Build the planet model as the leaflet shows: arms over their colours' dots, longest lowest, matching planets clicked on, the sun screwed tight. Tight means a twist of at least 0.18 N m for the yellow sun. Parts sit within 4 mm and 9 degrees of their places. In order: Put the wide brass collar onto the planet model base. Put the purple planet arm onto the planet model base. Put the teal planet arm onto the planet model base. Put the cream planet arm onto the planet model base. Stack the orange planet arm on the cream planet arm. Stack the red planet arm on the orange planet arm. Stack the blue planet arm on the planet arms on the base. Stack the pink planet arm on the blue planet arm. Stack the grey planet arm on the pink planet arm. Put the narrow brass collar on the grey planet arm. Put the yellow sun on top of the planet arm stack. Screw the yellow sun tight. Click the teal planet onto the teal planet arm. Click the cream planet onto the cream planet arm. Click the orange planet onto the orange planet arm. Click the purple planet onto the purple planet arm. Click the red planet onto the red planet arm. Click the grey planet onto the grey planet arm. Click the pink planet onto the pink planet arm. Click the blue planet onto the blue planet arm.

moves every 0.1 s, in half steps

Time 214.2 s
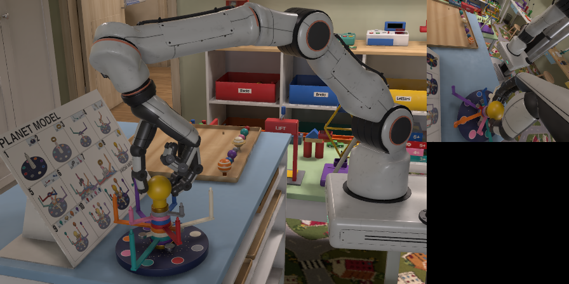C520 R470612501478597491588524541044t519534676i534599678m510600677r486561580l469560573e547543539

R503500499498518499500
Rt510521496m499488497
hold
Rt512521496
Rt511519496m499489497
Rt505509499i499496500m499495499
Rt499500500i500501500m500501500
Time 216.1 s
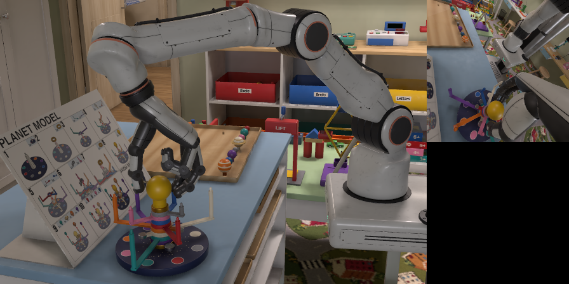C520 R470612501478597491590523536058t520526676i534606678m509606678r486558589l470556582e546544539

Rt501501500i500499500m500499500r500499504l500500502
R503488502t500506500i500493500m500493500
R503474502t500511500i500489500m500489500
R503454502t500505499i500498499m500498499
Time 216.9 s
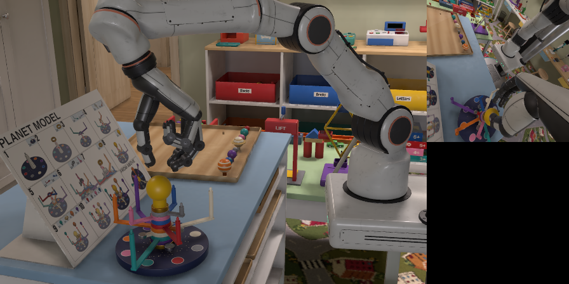C520 R472600508479597491590523536023t523549673i533593676m509593675r486557590l470556581e549539543

R531506606503498495500t499489504i501502502m500502503r500500504l500499504
R531516606503498495500t499496502i500501501m500501501r500500503l500499502
R532518605503498495500t500498501i500500501m501500500l500500501
R533516608503498495500i500499500m500499500r500500501l500500501
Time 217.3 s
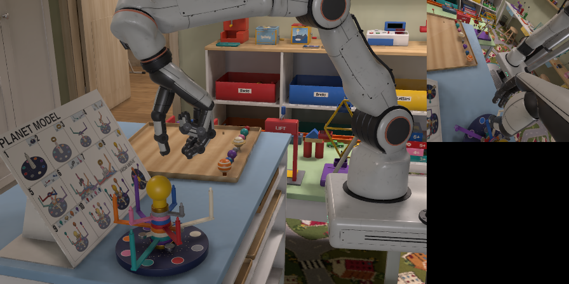C520 R478602531481598491590521539031t522542676i533595678m509595677r486557593l470555583e559529554

R533516608505498493500m500500501
R533516608505498493500t500498500
R533518608503498495500
R532518609503496495500
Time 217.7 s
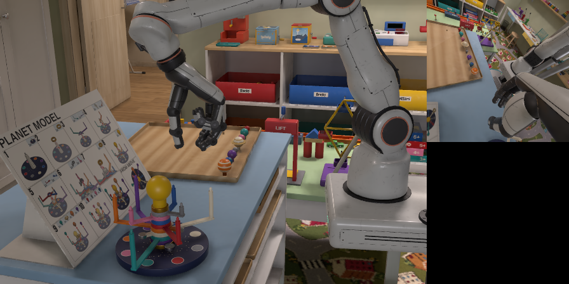C520 R484606551484598492590518540035t521538677i534595678m509595678r486557594l469555585e568524562

R531518606506498495500
R531518606506498495500
R531518606
R531516606503498495500
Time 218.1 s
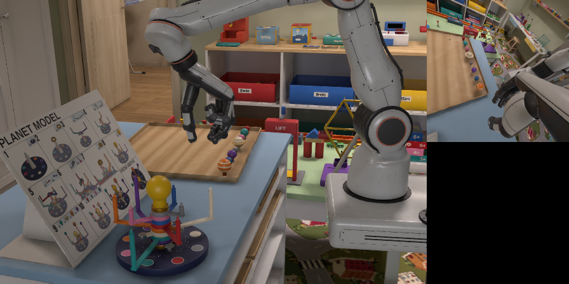C520 R491610574487599493589515543035t521538677i534595678m509595678r486557594l469555585e574521568

R531516606505498493500
R531518606506498495500
R531518606505498496500
R531518606505496496500
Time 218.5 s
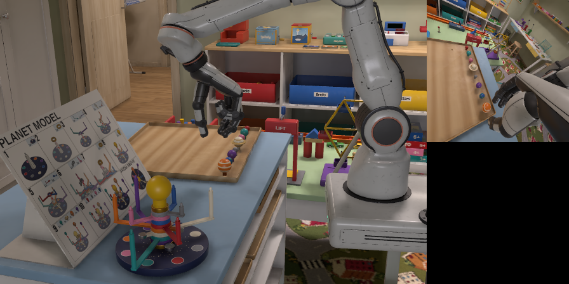C520 R499615600490599494589512545035t521538677i534595678m509595678r486557594l469555585e577520573

R531518606505496496500
R532518609505498496500
R530516605505498496500
R531518606506498495500
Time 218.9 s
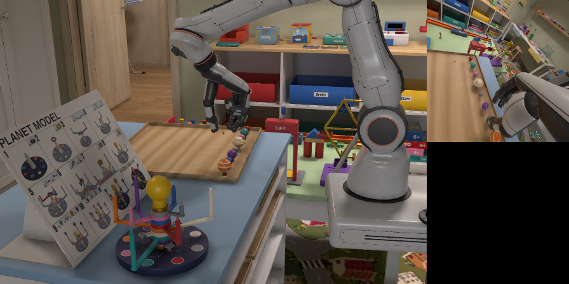C520 R505619620493600495588509547035t521538677i534595678m509595678r486557594l470555585e577520578

R532518605506498495500
R531518606505496496500
R531518606505496496500
R531518606505498496500
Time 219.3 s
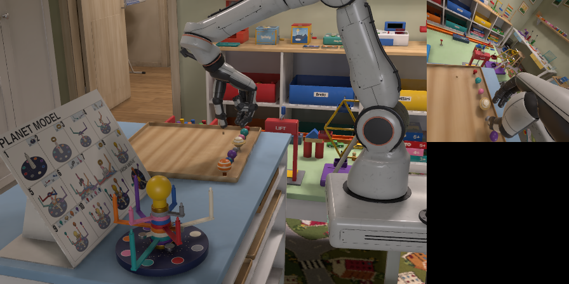C520 R512623643496600496587505549035t521538677i534595678m509595678r486557594l469555585e575522584

R531518604507498497500
R532516602507498497500
R531516599505498496500
R526514586505498496500
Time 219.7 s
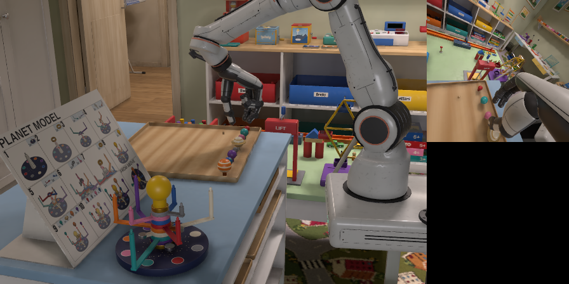C520 R520628668499600498586502551035t521538677i534595678m509595678r486557594l470555585e572525592

R520512567
R513506538506498499500
R505500513
R502496501503500499500
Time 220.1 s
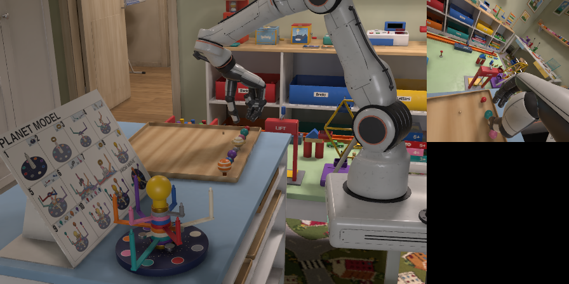C520 R522630678500600499585500552035t521538677i534595678m509595678r486557594l470555585e570526596

R500498500
hold
hold
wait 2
R501498498
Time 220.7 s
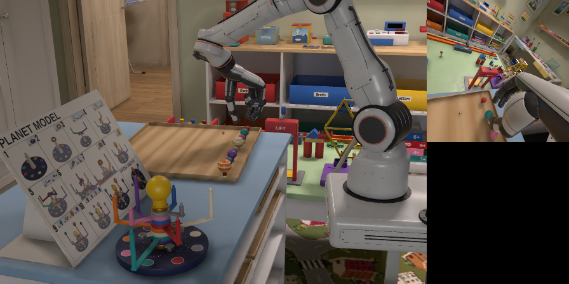C520 R522629678500600500585499552035t521538677i534595678m509595678r486557594l470555585e570526596

R501498496
hold
hold
hold
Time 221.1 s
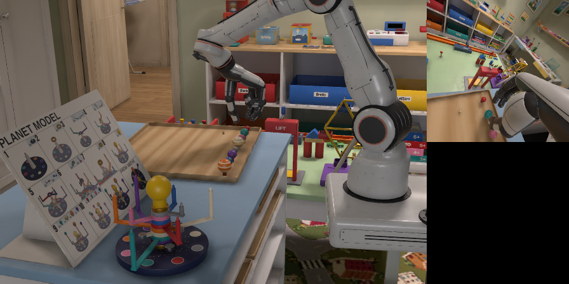C520 R522629677500600500585499552035t521538677i534595678m509595678r486557594l470555585e570526596

R503524499
R504548498
R504554498499500502500
R504542498
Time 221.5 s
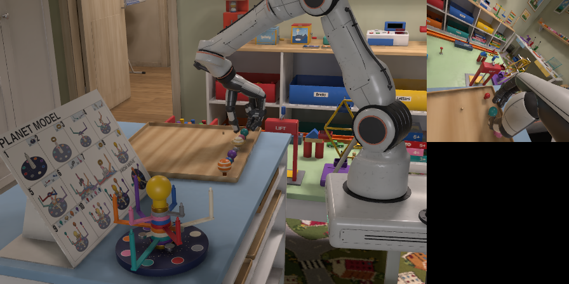C520 R523639677500600500585500552035t521538677i534595678m509595678r486557594l470555585e568528598

R504522498
hold
hold
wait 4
Rt500505500i500495500m500494500
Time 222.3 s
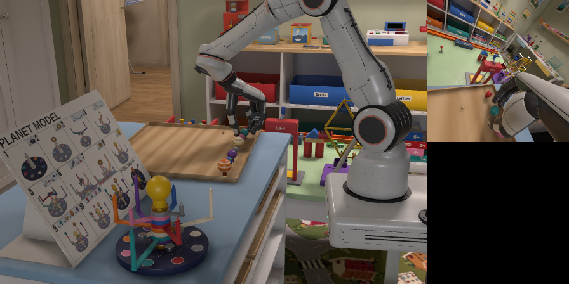C520 R523641677500600500585500552035t521538677i534595678m509595678r486557594l470555585e568528598

hold
Rt500505500i500495500m500494500
Rt500504500i500495500m500494500
Rt500504500i500495500m500494500
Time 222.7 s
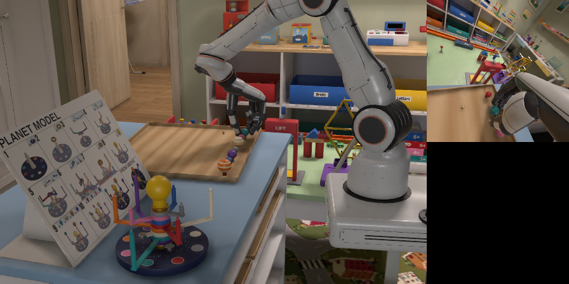C520 R523641677500600500585500552023t521544677i534588678m509587678r486557594l470555585e568528598

Rt500501500i500494500m500494500
Rt500504498i500499499m500498498
Rt501511497i499497498m500497497r500500497l501501497
Rt501517496i499495498m500495497r500500496l501501496
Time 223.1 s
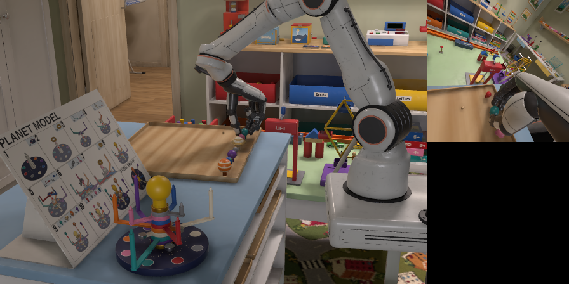C520 R523641677500600500585500552020t521544677i534586678m509585678r486557594l470555584e568528598

Rt501515496m500494497r500500496
R500490500t501514496i499492498m499493497r500500496l501501496
R500478500m499492497r500500496
R498464489r500501496l501501497
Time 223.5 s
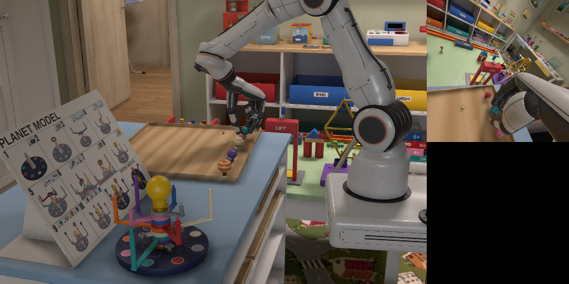C520 R523639677500600500585500552018t522546676i534586678m509585678r486557588l470557579e568528598

R493456468500496500500t501514496r500501496l500501497
R486446447500490500500
R481434429500488500500r499501496l500501497
R478426422500486500500
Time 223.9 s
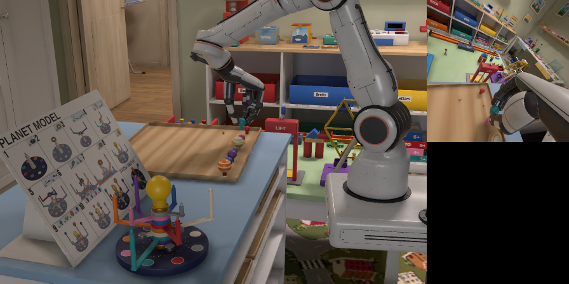C520 R520627667500600500582500557018t522546676i534586678m508584678r486558583l470558575e574523590

R478426419500486500500m500494498r499501497l500501497
R477426421498486499500
R478428422498486499500r500502498
R477428421498488499500
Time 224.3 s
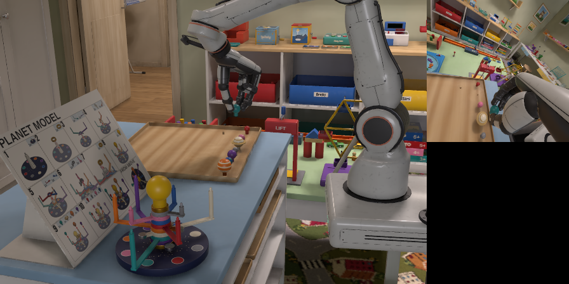C520 R515613652500600501576500565018t522546676i534586678m509584678r486559580l469559572e582519580

R477426421497488501500
R476428418497484501500
R476434415498482499500t501514496i498491497m500493497r499501500
R473444409498478499500
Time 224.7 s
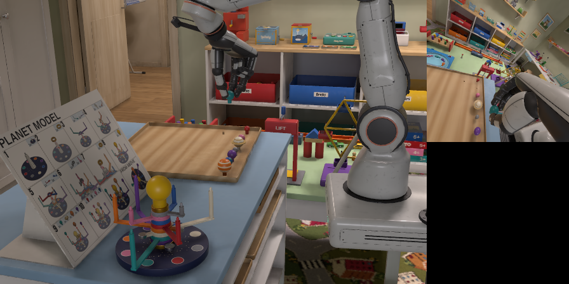C520 R510597634499600501569499573017t522547676i534586678m509584678r486560579l469559572e588517574

R470456402497472501500
R472472400496466499500
R469484396497462501500
R470494395497460501500
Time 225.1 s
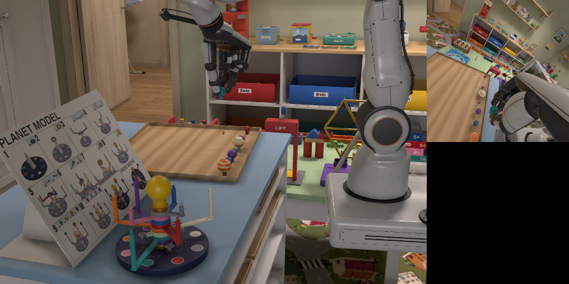C520 R503589610500600501548499588017t522546676i534586678m509584678r485561580l469559572e593517571

R470496392497456501500
R470500392497456501500
R469500396497458501500
R469500394497456501500
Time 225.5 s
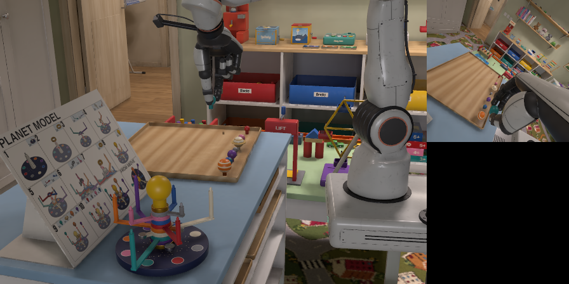C520 R496588586501600502517498599017t522546676i534586678m509584678r485561580l469559572e596516569

R469498396496456502500
R469498394496456502500
R469498394496456502500
R467500392496456502500
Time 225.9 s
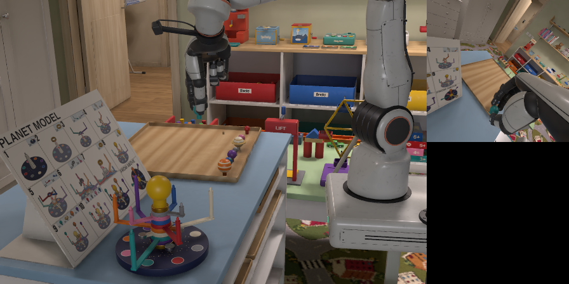C520 R489588563500600502484498599017t522546676i534586678m509584678r485561580l469559572e595516567

R469500396497456501500
R469500396497456501500
R470500395494458501500
R469500394494458501500
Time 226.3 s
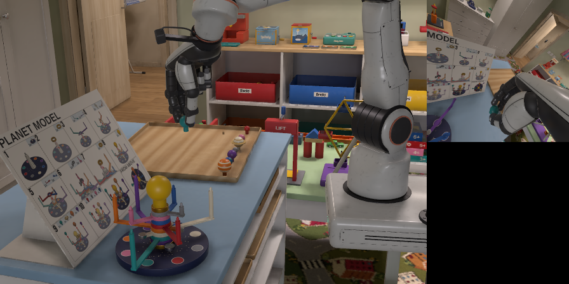C520 R482588543501600502457499590017t522546676i534586678m509584678r485561580l469559572e590517563

R468502395496460502500
R469504394496464502500
R469506396496468502500
R469510394496472502500
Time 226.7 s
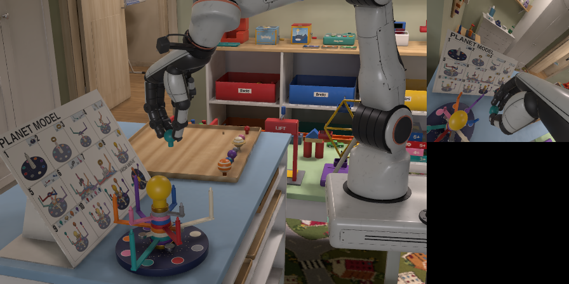C520 R475589517501600502431499573017t522546676i534586678m509584678r485561580l469559572e584519556

R469512394496476502500
R468514395496480502500
R468514395496480502500m500494498
R469516396496480502500
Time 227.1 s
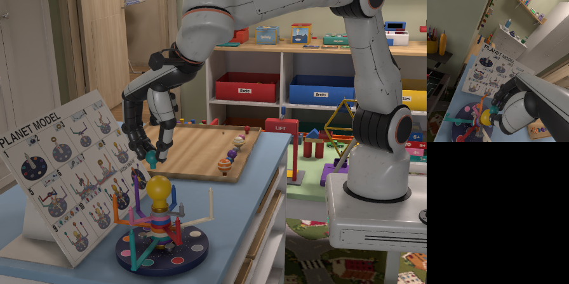C520 R468592497501600501422500562017t522546676i534586678m509584678r485561580l469559572e574524545

R469516396496482502500
R470528406496484502500
R475550417497484501500
R483562447497490501500
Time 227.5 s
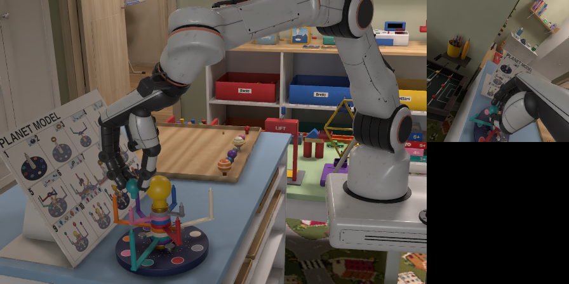C520 R462597475501600501414500551017t522546676i534586678m509584678r485561580l469559572e565533533

R491560474496496502500
R497540493
R500516500
R501500503
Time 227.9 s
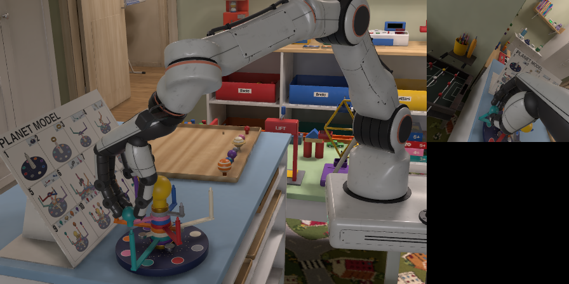C520 R460608470501600501413500549017t522546676i534586678m509584678r485561580l469559572e564535531

hold
hold
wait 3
R502498504
hold
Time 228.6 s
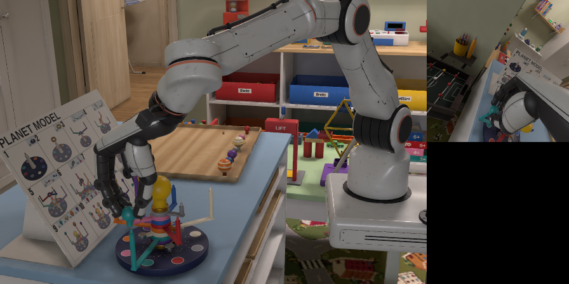C520 R460608470500600500413500549017t522546676i534586678m509584678r485561580l469559572e564535531

hold
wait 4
R503506502
R503514502
R502514501
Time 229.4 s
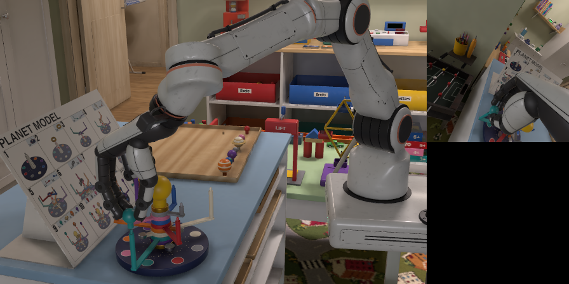C520 R460610470500600500413500549017t522546676i534586678m509584678r485561580l469559572e564535531

R502510501
R503508502
R502508501
R502504501
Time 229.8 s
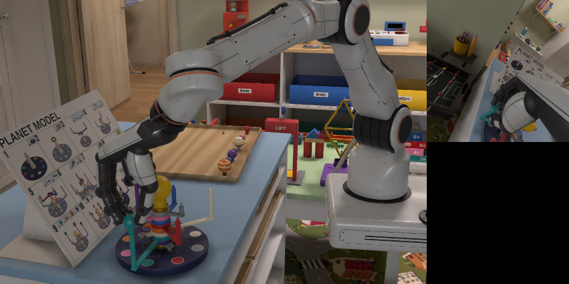C520 R460612470500600500413500549017t521546676i534586678m509584678r485561580l469559572e564535531

hold
hold
R501510503
R501516503
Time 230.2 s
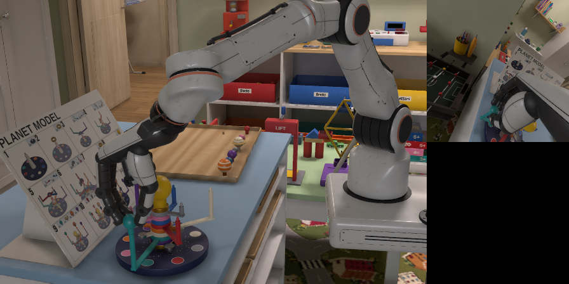C520 R460612470500600500413500549017t521546676i534586678m509584678r485561580l469559572e564535531

R502522501
R503526502
R502526504
R502522504i498493498m500493497
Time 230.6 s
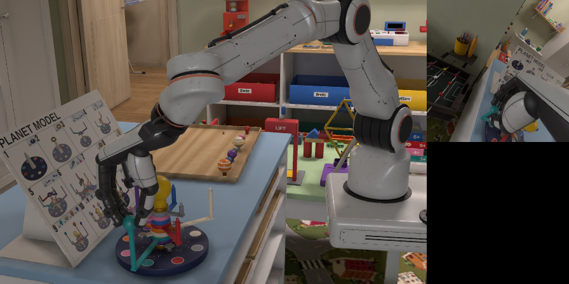C520 R460613470499600499412500548017t521546676i534586678m509583677r485561580l469559572e564535531

R502514504501500498500
R502506504
R502500504
R502496501
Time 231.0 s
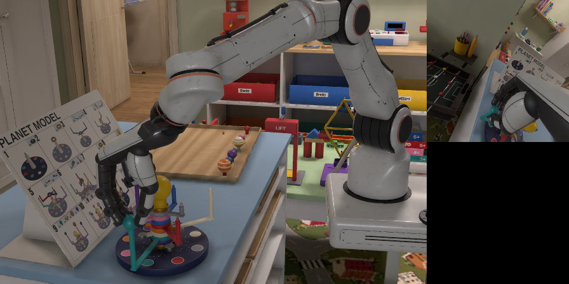C520 R460613470500600500412500548017t521546676i534586678m509583677r485561580l469559572e564535531

hold
hold
R503494502
R502492501
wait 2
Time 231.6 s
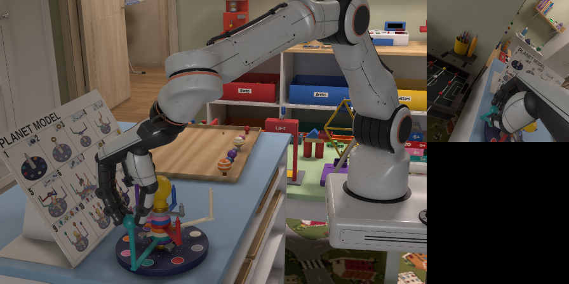C520 R460612470500600500412500548017t521546676i534586678m509584678r485561580l469559572e564535531

Rt501511497i499494498m500495498
Rt500504499i500498499m500498499
Rt500499500i500501500m500501500
Rt500499500i500501500m500501500
Rt500498500i500502500m500502500
Rt500498500i500503500m500502500
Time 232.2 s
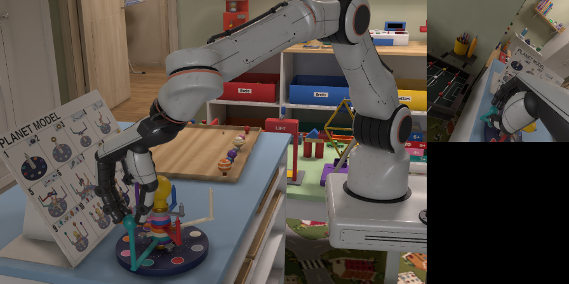C520 R460612470500600500412500548021t521545676i534588678m509586678r485561580l469559572e564535531

R502500504t500494500i500506500m500507500r500499502l500499502
Rt500490500i500510500m500512500r501496505
Rt500492500r500497509l501497507
Rr500499506l501499504
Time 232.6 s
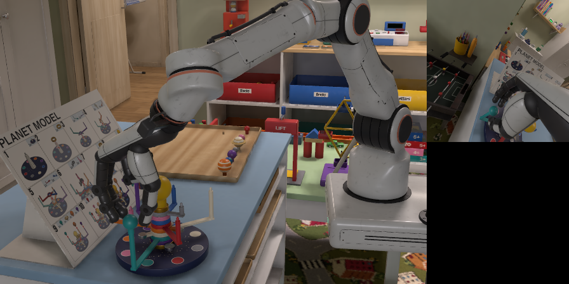C520 R460612470500600500412500548038t521537676i534596678m509595678r486558583l469558574e564535531

Rr500500504l501498507
Rr500500503l501499506
R502496501r500499504
R502486501r500500503
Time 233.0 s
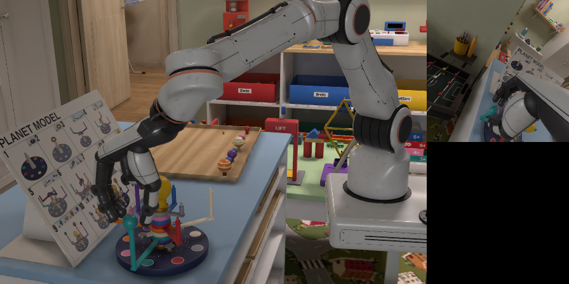C520 R460612470500600500412500548043t521534676i534599678m509598678r486557591l470555584e564535531

R502470501r500500503
R503452502l500500501
R504436505
R507424522
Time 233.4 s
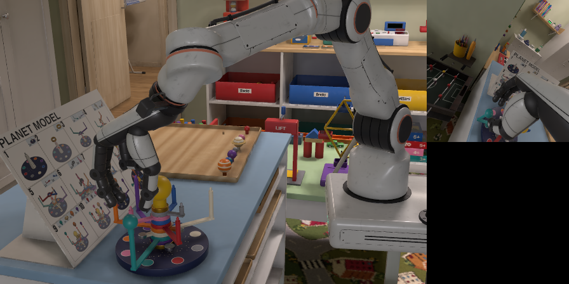C520 R460604470500600500413500548043t521534676i534599678m509598678r486557594l470556585e565534532

R512426542498502496500
R519458571497504493500
R523498594496504492500
R525518605496506492500
